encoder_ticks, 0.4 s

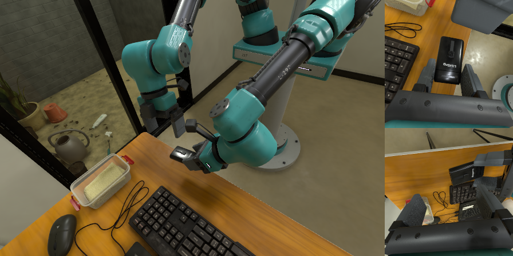R joints -14 68 48 -9 56 8, 848 -49 149, 16 25 -95, -17 96 22, 94. L joints -4 72 46 36 53 80, 845 47 83, 20 -74 -64, -98 -19 -9, 48. Camera 1069 278 526, -50 -50 -71, -62 77 -10
1889,2827,2590,1947,2691,2138,94,2001,2870,2567,2453,2646,2963,48

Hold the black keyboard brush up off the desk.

1881,2868,2556,1949,2681,2140,94,1995,2831,2606,2453,2620,2898,38
